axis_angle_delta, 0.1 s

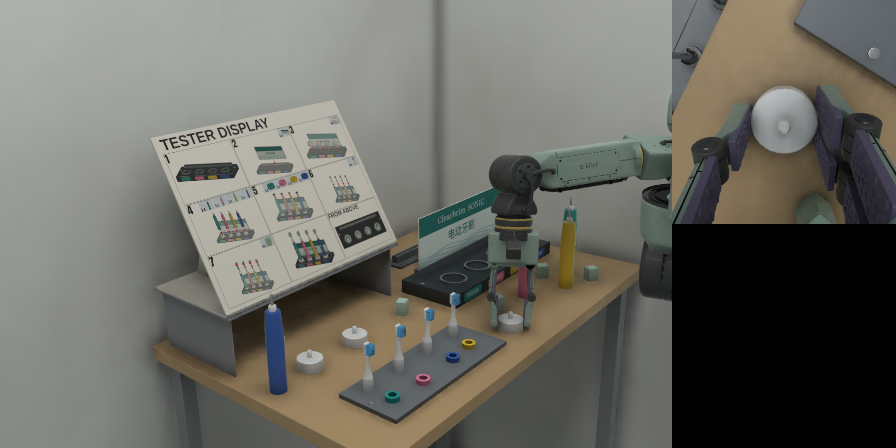R 499 9 876, -10 18 -98, 86 50 0, 42. Base. Camera -83 1053 1442, 66 -69 -31, -73 -68 -4

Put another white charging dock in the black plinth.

position: 0.0 0.0 0.1; gripper: 3.2
base: 0.0 0.0 0.0
